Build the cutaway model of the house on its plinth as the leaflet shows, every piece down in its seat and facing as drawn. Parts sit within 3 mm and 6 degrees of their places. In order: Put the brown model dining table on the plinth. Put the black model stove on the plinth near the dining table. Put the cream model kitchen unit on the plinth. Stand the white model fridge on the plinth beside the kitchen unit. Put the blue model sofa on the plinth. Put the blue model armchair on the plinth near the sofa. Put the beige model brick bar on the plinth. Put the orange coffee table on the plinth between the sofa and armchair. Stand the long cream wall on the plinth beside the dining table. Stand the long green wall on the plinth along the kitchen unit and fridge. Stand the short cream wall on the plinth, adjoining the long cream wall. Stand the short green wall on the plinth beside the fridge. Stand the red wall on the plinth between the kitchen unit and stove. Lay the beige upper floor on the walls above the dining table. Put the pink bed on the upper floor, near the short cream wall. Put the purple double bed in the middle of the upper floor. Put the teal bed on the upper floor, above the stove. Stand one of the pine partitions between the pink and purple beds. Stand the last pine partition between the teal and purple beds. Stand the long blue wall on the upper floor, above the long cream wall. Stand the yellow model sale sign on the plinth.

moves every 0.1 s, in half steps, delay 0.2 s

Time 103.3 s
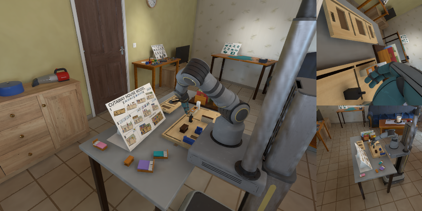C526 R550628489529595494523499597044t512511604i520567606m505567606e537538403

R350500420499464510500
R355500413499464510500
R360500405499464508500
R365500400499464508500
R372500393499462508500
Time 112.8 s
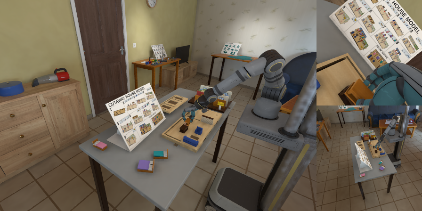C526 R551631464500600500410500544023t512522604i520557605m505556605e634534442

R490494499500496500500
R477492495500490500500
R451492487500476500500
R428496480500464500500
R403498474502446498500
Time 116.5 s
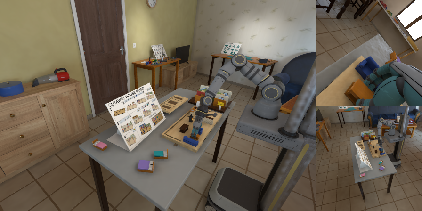C526 R562648450495600503442499419023t512521604i520557605m506556605e626548503

hold
hold
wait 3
R502502502
hold
hold
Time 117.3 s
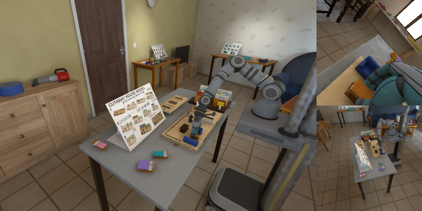C526 R561648451499600499442499418022t513521604i519557605m506556605e626551505

hold
R502496502
R502490502
R502486502
R502486500t501519495i500491498
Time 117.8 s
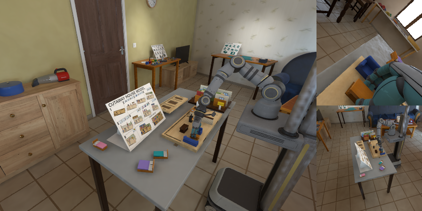C526 R561649451499600499442499418022t513521604i519557605m506556605e626551505

R502488500
hold
hold
hold
hold
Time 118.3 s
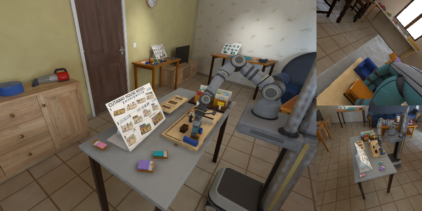C526 R562646451499600499442499419023t513521605i520556605m506556605e627549505

hold
hold
R500498500
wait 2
R498498500502498500500
R496500499504494501500
R494500499
R496504499
R500506500t500520494m499490496
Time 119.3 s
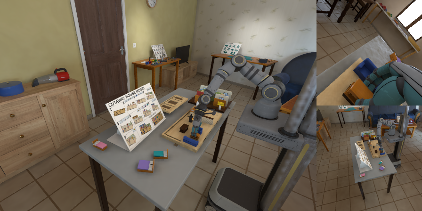C526 R561646450499600500443499418023t513521605i520556605m506556605e626549504

R502508500
R502506500
R502504500
R502504500498500498500
R500504502495500491500
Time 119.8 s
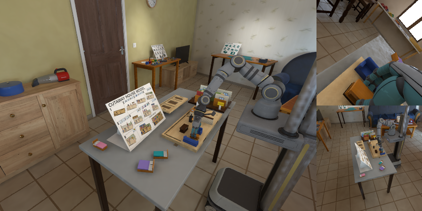C526 R561648450499600501444500417023t512521605i520556605m505556605e625550504

R497504504493500489500
hold
R500500500500500500500
R502500500503500505500
hold
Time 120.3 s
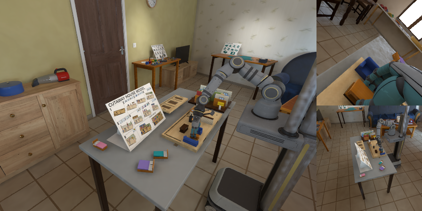C526 R561648450504600498444500417022t512521605i520556605m505556605e625552504

hold
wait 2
R502498500502500502500t502520494
R502496500
R502492500
R502492502
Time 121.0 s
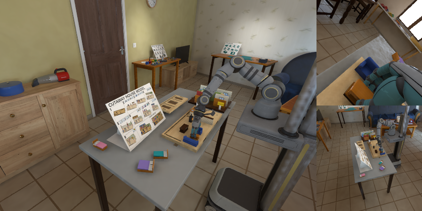C526 R561648450501600499444500417022t512521605i520556605m505556605e625551504

R500492502
hold
hold
hold
hold
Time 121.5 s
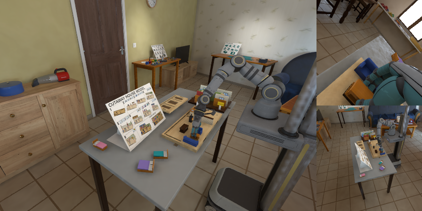C526 R561647450501600500444500417023t512521605i520556605m505556605e625550503

R502498502502500502500
R502496502503502505500
R502498500
R502502500504502503500
R500506500
R500508502
R502506500
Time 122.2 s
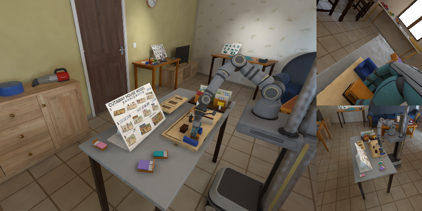C526 R561646450499600502444501417023t512521605i520556605m505556605e626548503

R504504501
R502504500497500495500
R499504504493500491500
R497504504491500491500
R498502502495500493500
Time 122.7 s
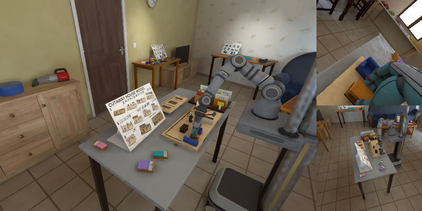C526 R561648450499600502443501418023t512521605i520556605m505556605e625549502

hold
R500498500
hold
hold
R502500500
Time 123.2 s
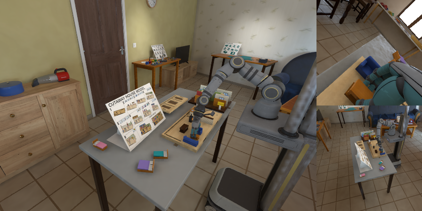C526 R561648450503600499443501418023t513521605i520556605m505556605e624551503

R502502500t502516496i499494498m500492497
Rt501505499i500498499m500497499
Rt500499500i500501500m500501500
Rt500499500i500501500m500501500
Rt500499500i500502500m500502500
Rt500498500i500503500m500502500
R500500502t500495499i500506500m500506500
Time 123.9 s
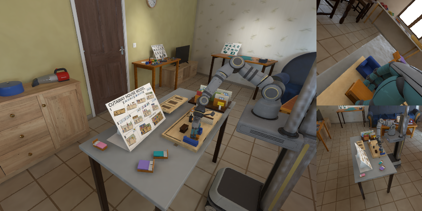C526 R561649450503600499443501418026t512518605i520557605m505557605e624551503

Rt500495499m500506500
Rt500497500m500505500
Ri500502500
hold
hold
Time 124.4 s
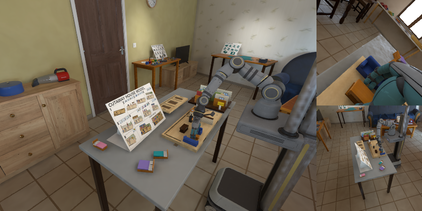C526 R561649450503600499443501418037t512514604i520563605m505563605e624552504

R502490500
R502478502
R501452504500502500500
R500430512500506500500t500504500i500498500m500498500
R500402530500516500500t500506500i500496500m500495500
R499384552500526500500t500506500
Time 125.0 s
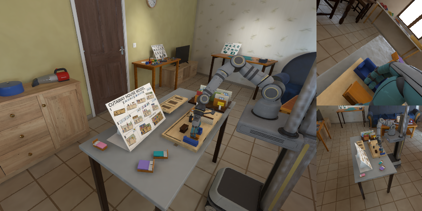C526 R561645450503600499443501418038t512513605i520564605m505564605e625550503

R498374585500542500500t500505499i500496500m500495500
R496376613500556500500t500501499i500501500m500500501
R499392637500566500500t501506499i500498500m500498499
R501414650500570500500t500500501i500499500m500499500
R508442657500572500500t500502500m500497499
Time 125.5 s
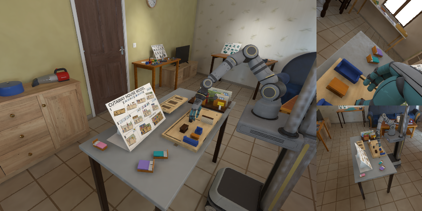C526 R561622464502600499425501434027t513520604i520561605m505559606e639534502

R512466659500570500500t501509498i499495500m500494499
R519484662500570500500t500501500i500501500m500500501
R523492663500568500500t500497501i500499501m500502501
R531498662502568500500i501501500
R538498661502566500500
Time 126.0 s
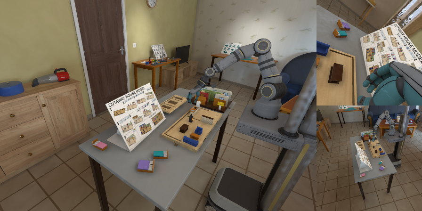C526 R563612495501600497402501478018t513526604i520558605m505556605e653525499

R546500658502566500500
R552498659502566500500
R559500656502566500500
R565500653502566500500
R570500647502566498500
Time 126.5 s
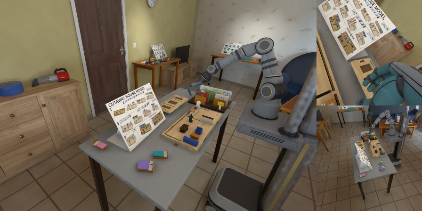C526 R571612528500600497403501524024t513521605i520558605m505558606e657523497

R576500644502568498500
R583500639502568498500
R588498636502570498500
R593500628502572498500
R595500625502574498500
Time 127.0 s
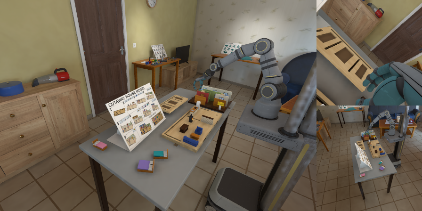C526 R586612557499600498424501565024t513521605i520558605m505558606e656523497

R600500619502576498500
R603498614502576498500
R608500606502578498500
R609500600502580498500
R612500595502582498500
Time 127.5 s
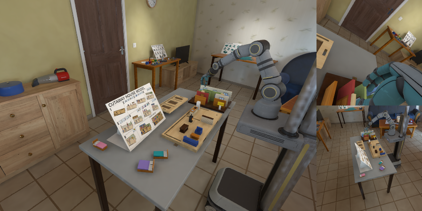C526 R606612581498600499467501594024t513521605i520558605m505558606e650526498

R612500591503582496500
R613500585501584496500
R610506578501582496500
R597518568500576498500
R581536556500564498500
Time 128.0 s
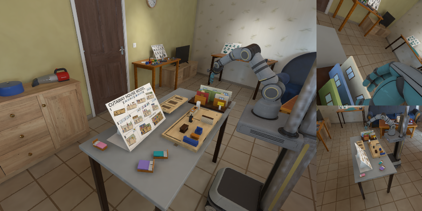C526 R629612600499600500523501597024t513521605i520558605m505558606e642533503

R559556539500548498500
R539570526500532498500
R520564513
R509550505
R502528500
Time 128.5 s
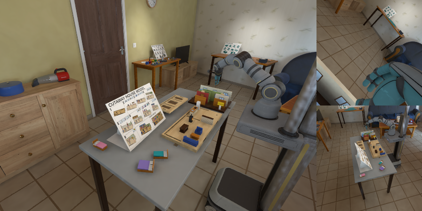C526 R643621609499600499558501582024t513521605i520558605m505558606e638546512

hold
hold
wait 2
R500508500
R500518500
R500538500
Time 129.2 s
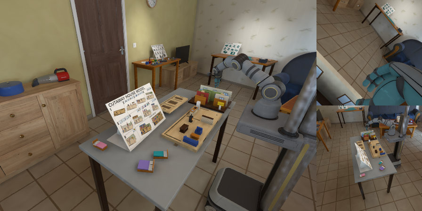C526 R643626610500600500559500581024t513521605i520558605m505558606e636549514

R498556500
R498568500502500500500
R500570500
R500558500
R500542500
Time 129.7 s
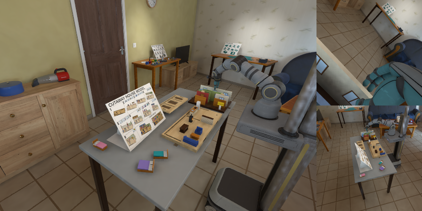C526 R643632610500600500559500581024t513521605i520558605m505558606e635553516

R500524500
hold
hold
Rt500505500i500498501m500497500
Rt500507500i500496501m500494500
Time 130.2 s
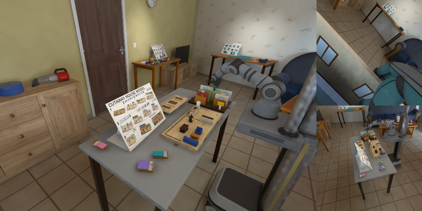C526 R643642610500600500559500581024t513521605i520558605m505558606e634558517

Ri500495500
Rt500506500i500493500m500494500
Rt500506500i500493500m500494500
Rt500505500i500493500m500494500
Rt500506499i499493499m500494499
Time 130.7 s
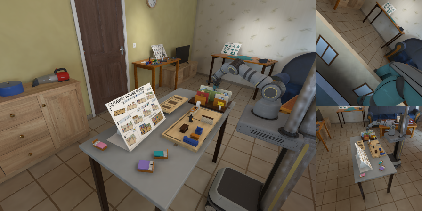C526 R643642610500600501559500581012t513528605i520553606m505552606e634558517

Rt500503499i499496499m500498499
Rt500508497m500497498
Rt501513495i499495498m499495497
R500498500t501515494i499494497m499494497
R500490500t501514495i498493497
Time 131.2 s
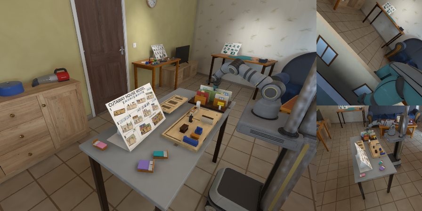C526 R643642610500600501559500581005t513530605i520547606m506548606e634558517

R500478500
R500458500
R500438500
R500424500
R500420500
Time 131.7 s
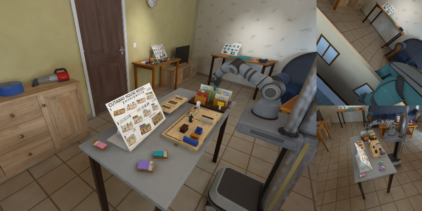C526 R643640610500600501559500581003t512532604i520548606m505548606e634557517

R500434500
R500452500
R500472500
hold
hold
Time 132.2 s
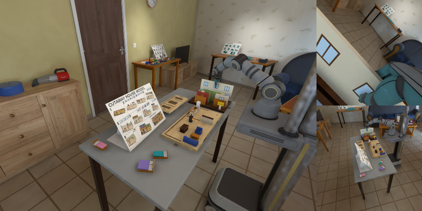C526 R643627610500600501559500581003t512532604i520548606m505548606e636549514

hold
hold
R500490500
R500478500
R500452500
R498432498
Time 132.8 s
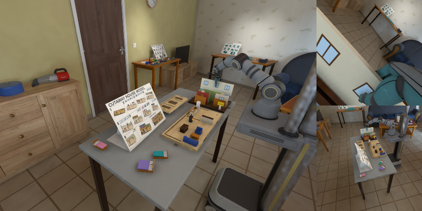C526 R643624610500600500559500581003t512532604i520548606m505548606e636549514

R491410491500496500500
R479404477500492498500
R460412454498482498500
R439432429498474498500
R417458403498464498500
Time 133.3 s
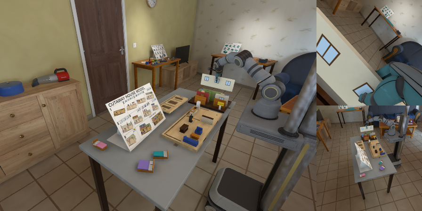C526 R642611608500600501558500582003t512532604i520548606m505548606e638542510

R401478385500458498500
R391492375500454500500
R387498371500452500500
R385500368498452500500
R385500368498450498500
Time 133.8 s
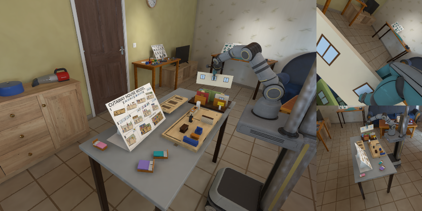C526 R626602590501600501537498593003t512532604i520548606m505548606e638529493

R385500368498450498500
R387500369500450498500
R387500369500452498500
R387500369500452498500
R385500370498452498500
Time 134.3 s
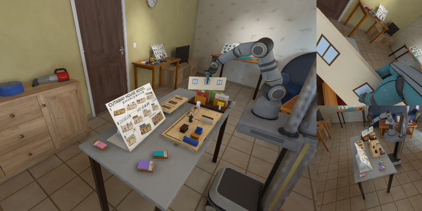C526 R603602564502600502503498600003t512532604i520548606m505548606e643522478

R387500371498452500500
R387498371500452500500
R387498371500452500500
R387498371500450500500
R387502371500450500500
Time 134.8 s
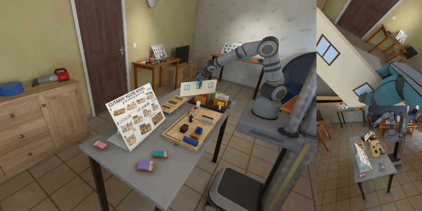C526 R580602538502600503470498595003t512532604i520548606m505548606e645520470

R387514371500450500500
R387530371500452500500
R389558373500452500500
R394582378500454500500
R408606392500460500500
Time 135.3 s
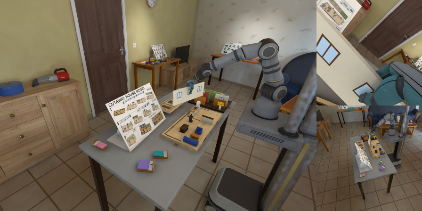C526 R557604511502600504440498580003t512532604i520548606m505548606e640523465

R424618412500466500500
R448616440500476502500
R469604463500486502500
R486578484
R496552497500498502500
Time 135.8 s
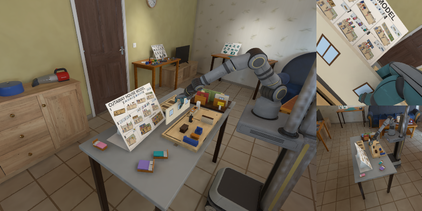C526 R539621491501600505421498562003t512532604i520548606m505548606e625535460

R500526502
hold
hold
hold
hold
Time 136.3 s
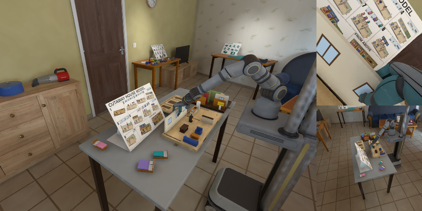C526 R536635488500600505419497558003t512532604i520548606m505548606e620542457

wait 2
R502504502500500502500
R501508504
R502510502t500513496i499493498m500493497
R501510504500500502500
R500510502
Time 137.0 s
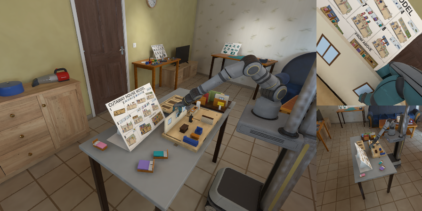C526 R536636488500600505419497558003t512532604i520548606m505548606e620542456

R500512500
R498508498
R499506496
R500510498498498502500
R502514500
